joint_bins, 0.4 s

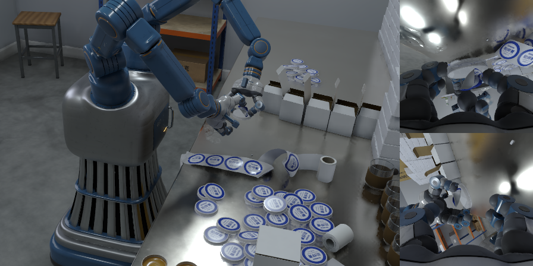R joints 47 31 24 117 55 41 55, 474 -194 128, 43 78 -47, -43 -28 -86, 70, tips 0 -47 115, 15 45 117, -15 45 117. L joints -27 51 -11 88 41 47 149, 493 -127 116, -9 -63 -77, 94 -30 15, 54, tips 0 35 108, 16 -34 110, -15 -48 114. Torso joints 69. Camera 639 -1519 803, -17 85 -49, 97 23 6

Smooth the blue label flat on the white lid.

142 146 140 117 112 139 81 156 128 128 128 128 128 128 128 128 128 128 128 128 128 128 128 127 86 128 128 128 128 128 128 128 128 128 129
